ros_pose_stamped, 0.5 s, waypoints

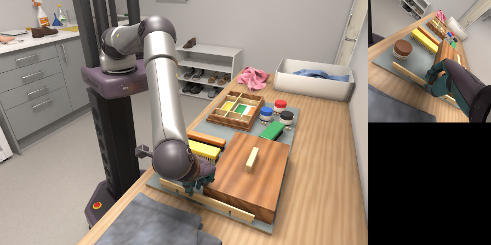R 601 -78 858, -3 7 -100, -38 92 7, 13, tips 15 33 124, 23 61 126, 6 61 125, -10 40 66, -21 39 59. Base. Camera 963 -409 1359, -66 55 -51, 64 77 0
pose: {position: {x: 0.6008, y: -0.0778, z: 0.8577}, orientation: {x: 0.193, y: -0.980, z: -0.036, w: 0.007}}
gripper: {position: 0.0131}
thumb: {thumb_x: 0.0151, thumb_y: 0.0330, thumb_z: 0.1240}
index: {index_x: 0.0233, index_y: 0.0613, index_z: 0.1258}
middle: {middle_x: 0.0064, middle_y: 0.0608, middle_z: 0.1251}
ring: {ring_x: -0.0098, ring_y: 0.0405, ring_z: 0.0657}
little: {little_x: -0.0210, little_y: 0.0388, little_z: 0.0594}
base: {forward: 0.0000, left: 0.0000, turn_left: 0.000}

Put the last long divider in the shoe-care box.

pose: {position: {x: 0.6006, y: -0.0775, z: 0.8427}, orientation: {x: 0.189, y: -0.981, z: -0.036, w: 0.007}}
gripper: {position: 0.0113}
thumb: {thumb_x: 0.0152, thumb_y: 0.0350, thumb_z: 0.1240}
index: {index_x: 0.0233, index_y: 0.0583, index_z: 0.1253}
middle: {middle_x: 0.0064, middle_y: 0.0584, middle_z: 0.1250}
ring: {ring_x: -0.0099, ring_y: 0.0405, ring_z: 0.0656}
little: {little_x: -0.0207, little_y: 0.0388, little_z: 0.0593}
base: {forward: 0.0000, left: -0.0001, turn_left: 0.000}
